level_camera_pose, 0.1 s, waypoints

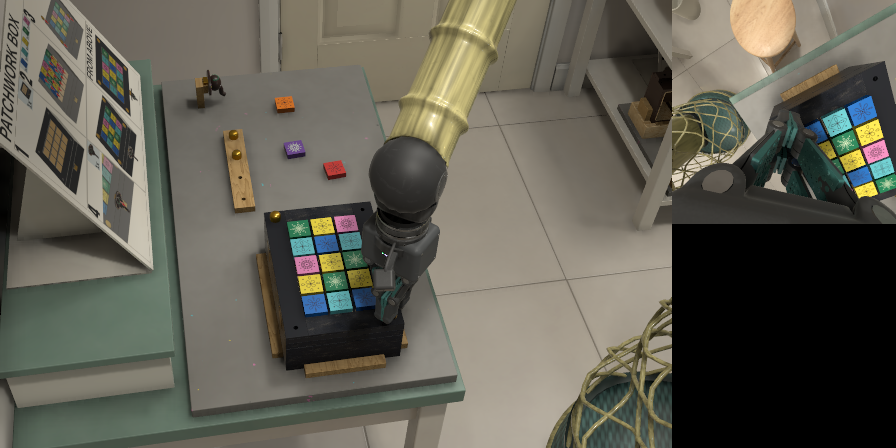R 108 992 777, 0 100 0, -82 0 57, 0. Camera 1916, 3 74 68, 100 -3 0
R527748444500600500418500557000

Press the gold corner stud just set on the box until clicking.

R527749444500600500418500557000
